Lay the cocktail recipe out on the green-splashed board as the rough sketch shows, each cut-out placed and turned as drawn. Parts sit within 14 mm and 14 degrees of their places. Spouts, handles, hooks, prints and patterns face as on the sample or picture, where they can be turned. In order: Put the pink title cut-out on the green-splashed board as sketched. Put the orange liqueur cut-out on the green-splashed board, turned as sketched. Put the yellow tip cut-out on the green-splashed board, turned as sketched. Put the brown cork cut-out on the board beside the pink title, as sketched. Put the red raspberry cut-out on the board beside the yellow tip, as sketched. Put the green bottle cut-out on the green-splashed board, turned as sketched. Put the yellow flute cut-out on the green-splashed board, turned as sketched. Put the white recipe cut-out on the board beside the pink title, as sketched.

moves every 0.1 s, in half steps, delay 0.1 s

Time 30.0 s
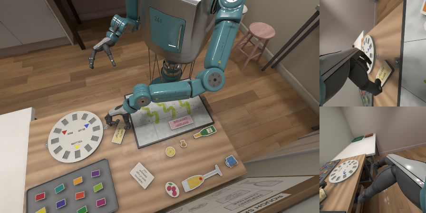C562 R432640379508556418400507495096t515488623i521606624m504606625e462647484 L457660302488583446598500478037t515489613i515418613m506456574e555616338

L497532475500502500500
L498530480
L499528489
L499524494t501496495i501502496
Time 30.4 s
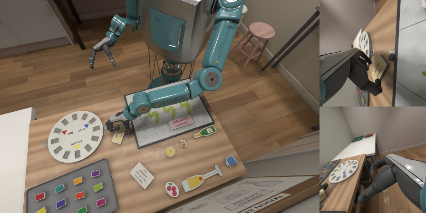C562 R432640379508556418400507495096t515488623i521606624m504606625e462647484 L457667297488583446597499477037t515489613i515418613m506456574e553616339

L498518496t501494494i501505494
L498514496
L498510496t501496498i501504498
L499508494t501496499i501504499
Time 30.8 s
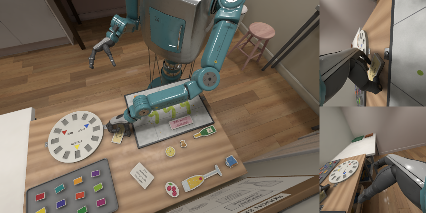C562 R432640379508556418400507495096t515488623i521606624m504606625e462647484 L456670296488583446597500477029t516483607i516423608m506456574e551617340

Lt501495500i501505500
L501504498t500499500i500501500
L501506498t500498499i500502499
L501504498t500496499i500504499m500500497
L501496498t501494499i501505499
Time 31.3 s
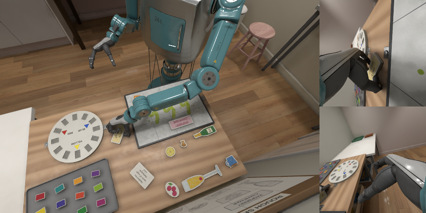C562 R432640379508556418400507495096t515488623i521606624m504606625e462647484 L456671296487583446597500477025t516481606i516425607m506456574e551617340

L501486498m500500497e507490491
L501474498i501506499m500500497
L500470500m500500497
L500480500m500500497
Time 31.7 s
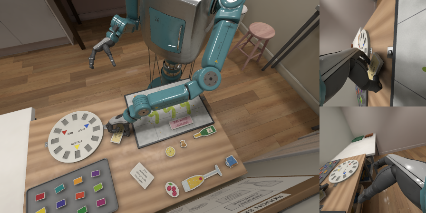C562 R432640379508556418400507495096t515488623i521606624m504606625e462648484 L457667295488583446597499477025t517481606i517426607m506456570e552615338

Lm500500497
L500500500
Lt500494499m500500497
L502498504500502500500
L516484515500508500500m500500497
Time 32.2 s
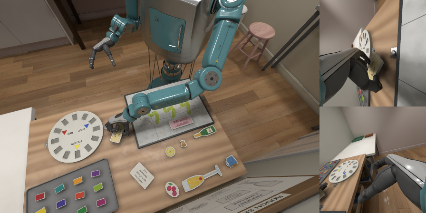C562 R432640379508556418400507495096t515488623i521606624m504606625e462648484 L456666295488583446597500477025t517481607i517426607m506456566e552615338

L534472531500516500500
L550468549500522500500
L565472563500526500500m500499499
L572478571500526500500
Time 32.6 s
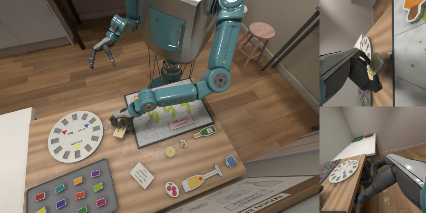C562 R432640379508556418400507495096t515488623i521606624m504606625e462648484 L463661302482583447595500467025t516481607i517426607m506456563e562614335

L575486576500526500500
L577494577500528500500
L577500577501528498500
L575502576501528498500
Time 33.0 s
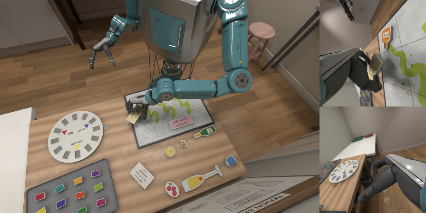C562 R432640379509556418400507494096t515488623i521606624m504606625e462648484 L478657318472582451586499450025t516481607i517426607m506455562e582614335

L575502576503528500500
L577502577503528500500
L575502576500528500500
L573508572500528500500
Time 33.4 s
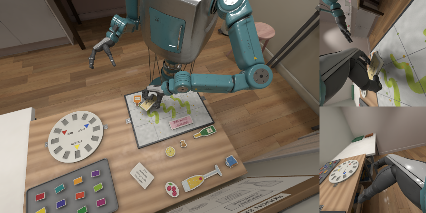C562 R432640379508556418400507494096t515488623i521606624m504606625e462648484 L494657334463583458575500433025t516481607i517426607m506455562e599609337

L568514568501526498500
L559520558503526500500
L549524548503524500500
L533528533500518500500
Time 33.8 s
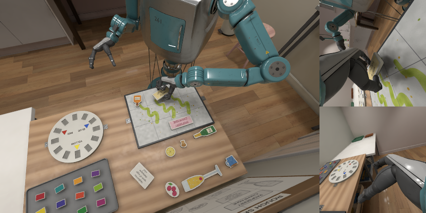C562 R432640379508556418400507495096t515488623i521606624m504606625e462648484 L508660349455583466560499420025t516481607i517426607m506455562e612604341

L520530520500514500500
L510528510
L503524502
L500516500
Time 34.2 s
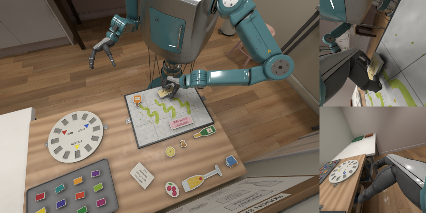C562 R432640379508556418400507495096t515488623i521606624m504606625e462648484 L513666354452583471551500414025t516481607i517426607m506455562e614604343

L500510500
hold
hold
Lt500496499i500504499
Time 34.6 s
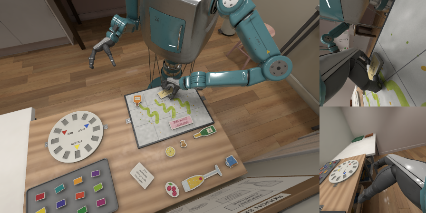C562 R432640379508556418400507495096t515488623i521606624m504606625e462648484 L513668354452583471551500414025t516481607i517426607m506455562e614605343

L500500500t500499500i500501500
L500498500t500501500i500499500
L500496500i500499500
L500494500t499502501i500499500
L500492500t499503501i500498500e499490494
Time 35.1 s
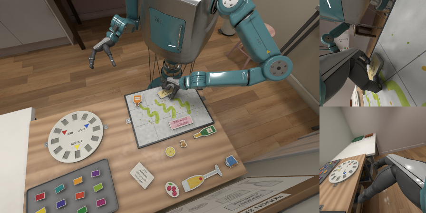C562 R432640379508556418400507495096t515488623i521606624m504606625e462648484 L513668354452583471551500414027t516482607i516424608m506455562e614604343

L500484500t499506506i499494505m500500502
L500476500t500505504m500501506
L500468500m500502507
L500462500t501497496i501503496m500501510
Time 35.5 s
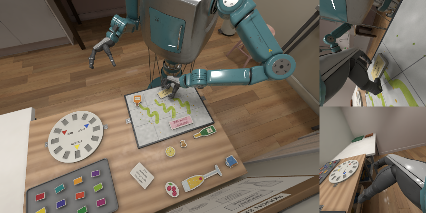C562 R432640379508556418400507495096t515488623i521606624m504606625e462648484 L513664355452583471551500414035t515488612i515418612m506456566e614602342

L498464499t500498499i500503499m500500506
L500474500t500495499i500504499m500499502
L500486500t500499499i500500499m500499501
Lt500498498i500502498
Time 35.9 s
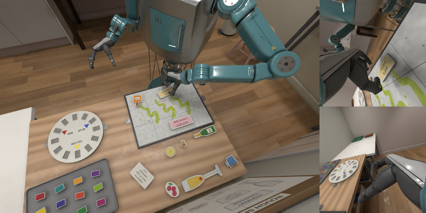C562 R432640379508556418400507495096t515488623i521606624m504606625e462648484 L513657355452583471551500414030t516484610i515422611m506456573e616599342

Lt500497498i500503498m500500498
Lt500500498i500501498m500500501
Lt500501500i500500499m500500501
R500506500 L500498500t500501499
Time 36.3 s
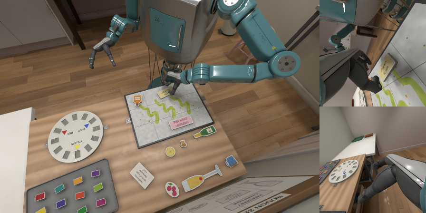C562 R432640379508556418400507495096t515488623i521606624m504606625e462648484 L513657354452583471551500414027t516483607i516424608m506456573e616599342

R498518499e498514499 Le502506497
R497530498e497526498 Le502514494
R498538496503500500500e496532495 Le503518492
R498542496504500498500e498532496 Le503518492
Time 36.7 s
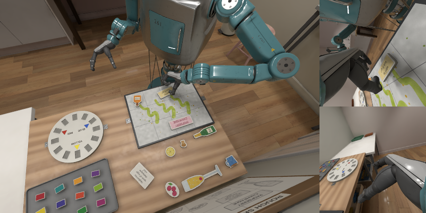C562 R431645379508556418400507495096t515488623i521606624m504606625e462650484 L513657354452583471551500414028t516483607i516423608m506456574e616601341

R500546497e500534497 Le503522492
R498546499502500497500e500534497 L500500500e503522492
R498542499e500532497 Le502518491
R498532499503500500500e500524497 L500502500e501514493
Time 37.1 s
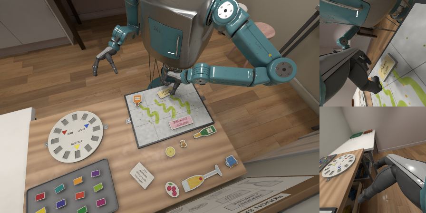C562 R431655378510558419401509495096t515488623i521606624m504606625e462657483 L513657354452583471551500414028t516483607i516423608m506456574e616605339

R498520499503500500500e498514499 Le500510497
R500508500e498504499
hold
hold
